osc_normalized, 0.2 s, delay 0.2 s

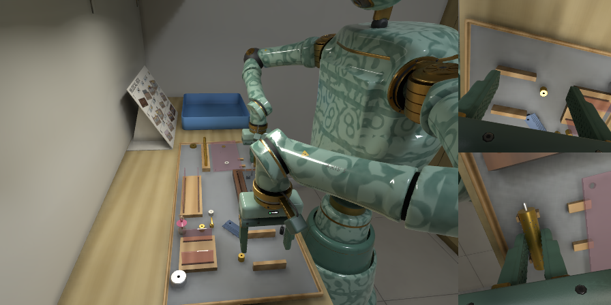R 307 -192 26, 0 0 -100, 100 -1 0, 17. L 398 326 135, -1 0 -100, 100 -1 -1, 80. Base. Camera 528 703 570, -11 -86 -49, -99 11 3

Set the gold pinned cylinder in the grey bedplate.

[0.002, 0.000, 0.094, 0.000, 0.000, 0.000, 0.85, 0.000, 0.000, 0.000, 0.000, 0.000, 0.000, -0.45, 0.000, 0.000, 0.000]
